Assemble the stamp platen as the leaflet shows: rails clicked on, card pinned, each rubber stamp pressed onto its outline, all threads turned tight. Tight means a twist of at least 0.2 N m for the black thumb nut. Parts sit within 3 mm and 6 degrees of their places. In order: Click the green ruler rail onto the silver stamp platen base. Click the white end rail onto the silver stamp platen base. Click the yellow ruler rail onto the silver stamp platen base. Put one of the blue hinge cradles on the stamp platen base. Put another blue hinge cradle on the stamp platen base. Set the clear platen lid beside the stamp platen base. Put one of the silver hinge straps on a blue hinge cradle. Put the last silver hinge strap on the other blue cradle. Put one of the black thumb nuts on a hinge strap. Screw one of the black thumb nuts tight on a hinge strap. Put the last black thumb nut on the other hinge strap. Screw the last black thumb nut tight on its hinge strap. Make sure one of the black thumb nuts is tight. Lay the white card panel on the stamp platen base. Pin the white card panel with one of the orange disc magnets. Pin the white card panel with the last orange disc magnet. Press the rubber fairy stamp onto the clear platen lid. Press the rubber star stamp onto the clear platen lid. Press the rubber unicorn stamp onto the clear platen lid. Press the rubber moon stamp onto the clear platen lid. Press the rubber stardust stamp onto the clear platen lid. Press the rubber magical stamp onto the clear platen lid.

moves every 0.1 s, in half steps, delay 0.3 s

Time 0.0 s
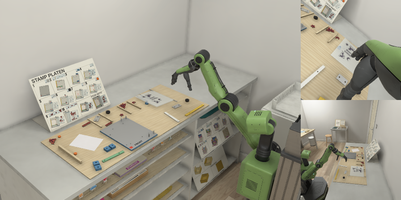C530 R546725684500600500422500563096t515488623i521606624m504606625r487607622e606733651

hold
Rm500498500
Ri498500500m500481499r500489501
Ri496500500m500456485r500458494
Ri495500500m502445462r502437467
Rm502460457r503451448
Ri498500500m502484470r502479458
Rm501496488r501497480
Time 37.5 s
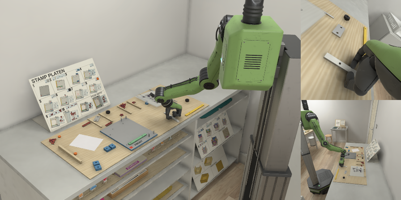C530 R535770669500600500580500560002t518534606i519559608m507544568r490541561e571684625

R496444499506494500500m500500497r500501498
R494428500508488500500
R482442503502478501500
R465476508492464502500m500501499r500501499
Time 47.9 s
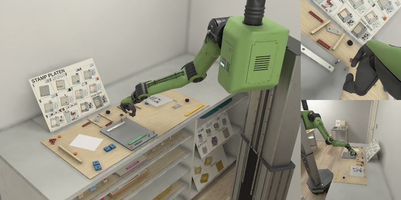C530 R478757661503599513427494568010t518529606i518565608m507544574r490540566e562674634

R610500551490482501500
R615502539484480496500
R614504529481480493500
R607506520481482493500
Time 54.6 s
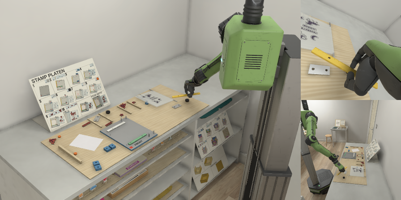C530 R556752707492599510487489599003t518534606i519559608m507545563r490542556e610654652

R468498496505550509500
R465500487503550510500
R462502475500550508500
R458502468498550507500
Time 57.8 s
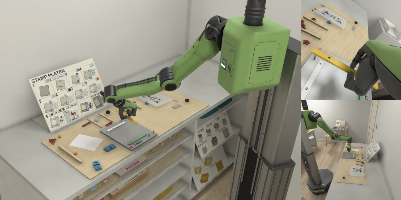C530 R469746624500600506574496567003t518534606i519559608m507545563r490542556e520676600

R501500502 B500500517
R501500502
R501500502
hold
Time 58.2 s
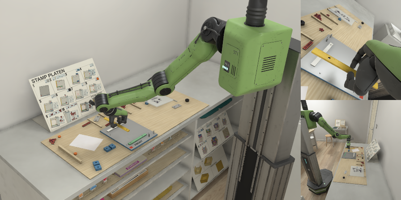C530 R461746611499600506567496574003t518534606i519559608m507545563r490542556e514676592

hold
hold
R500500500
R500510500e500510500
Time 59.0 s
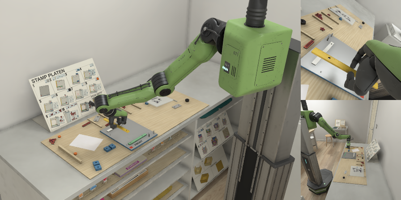C530 R462749611499600506567496574003t518534606i519559608m507545563r490542556e514679592

R499526498e501530502
hold
hold
hold
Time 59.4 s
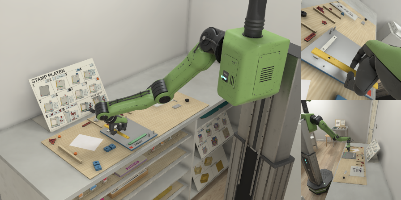C530 R462757611499600506567496574003t518534606i519559608m507545563r490542556e515687592

hold
R500514500498500501500
R501526502
R501530502496502501500
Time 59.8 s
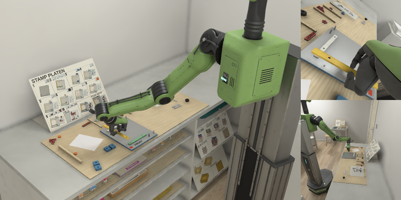C530 R462757611499600506567496574003t518534606i519559608m507545563r490542556e514687592

R501530502
R501524502498502501500
R500516500498500501500
hold
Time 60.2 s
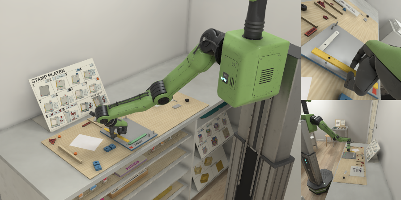C530 R462764612499600504568498573003t518534606i519559608m507545563r490542556e512686590

hold
hold
R501502502
R501506502
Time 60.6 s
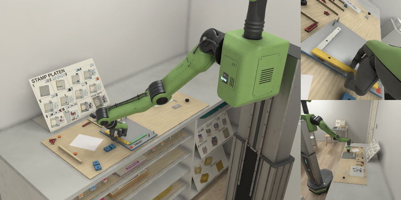C530 R462765612498600503568499573003t518534606i519559608m507545563r490542556e511686589

R500506500498500501500
R499506498
R500506500
R500504500t500503499i501493496m500500499r500501500
hold
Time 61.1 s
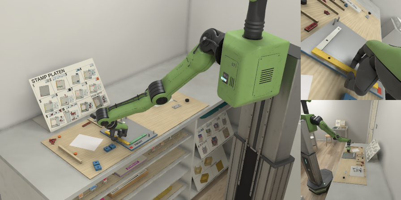C530 R462767612498600502568499573003t518534606i519559608m507545563r490542556e511685589

hold
R502504501503500503500
R504502501505500509500
R500500500
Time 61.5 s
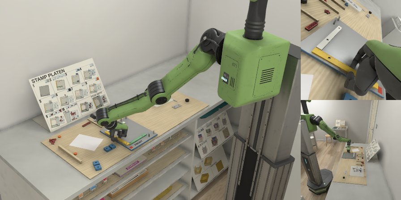C530 R462767612498600502568500573003t518533606i518558608m507545563r490543556e510685589

hold
R495502497
R496502495
R501500496
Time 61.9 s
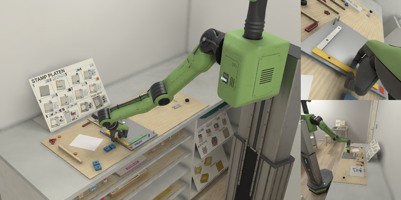C530 R462767612494600504568501573003t518533606i518558608m507545563r490543556e513687590

R503500497
R502500499
R501500502
R500500500
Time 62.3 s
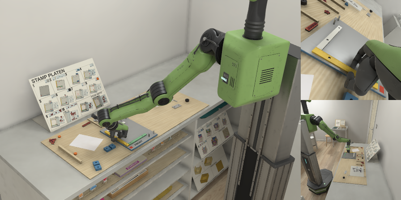C530 R462767612494600504568501573003t518533606i518558608m507545563r490543556e513687590

R499500498
hold
hold
R500500500
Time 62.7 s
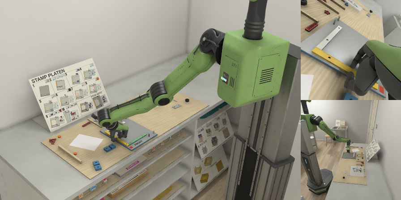C530 R462767612494600504568501573003t518533606i518558608m507545563r490543556e513687590

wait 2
Rt501511495i503488493m500500502r500499501
Rt502520489i504481487
R500502500t503525484i504476481m500500501
R500506500
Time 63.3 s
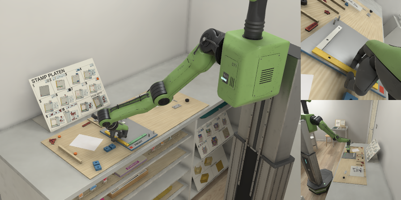C530 R462767612494600504568501573003t518533606i519558608m507545563r490543556e513687590

R501508498498498499500t504526483m500500499r500501499
R501510498t505526483
R501512498
R503514497
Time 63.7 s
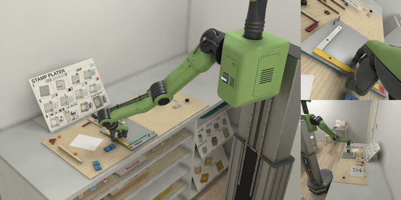C530 R461767612494600503568501573003t516534606i519559608m507545564r490543557e513687590

R504516499
R504518499498500499500
R503516497
hold
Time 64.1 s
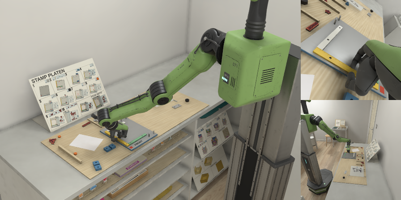C530 R461768612494600503568502574002t516534606i519559608m507545563r490543556e512686589

R503516497
hold
Rt504520488i504480488
R503512497t501507497i501492497
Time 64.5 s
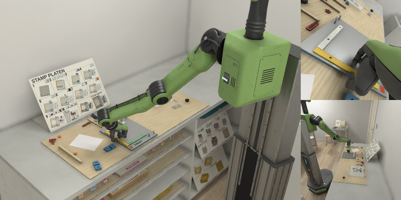C530 R461768612494600502568502573002t516534606i519559607m507545563r490543556e511686589

R503510497t500499500i500500501
R503506497t500498500i500502500
R503502497502500499500t500496501i500503501
Ri500503500
R502500499t500498500i499503501
R502496499
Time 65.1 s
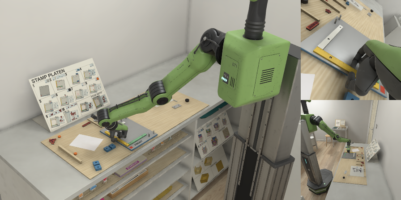C530 R461768612495600503568502574004t516533606i519560607m507545563r490543556e512687589

R502488499502500501500
R500474500505500503500i500501500m500499503r500499503
R500464500507500502500t501499500m500500506r500499505
R502474499505500503500m500500506r500499505
